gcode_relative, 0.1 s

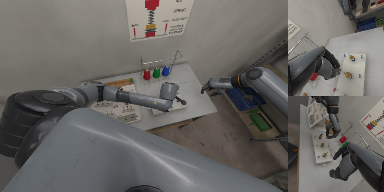R 531 -230 222, -1 0 -100, 15 99 -1, 21, tips 17 20 123, 26 72 125, 6 44 75, -13 40 67. L 468 -34 162, 0 -2 -100, -99 17 0, 2, tips 17 -37 123, 24 -56 124, 6 -56 125, -14 -43 57. Base. Head 22 62. Camera 110 22 742, 44 17 -88, 37 -93 0

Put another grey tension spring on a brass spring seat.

T1 G91 G1 X0.0 Y0.0 Z0.0 A0.0 B0.0 C0.0 S20.9
T2 G91 G1 X0.1 Y-0.8 Z-7.9 A0.0 B0.0 C0.0 S0.0
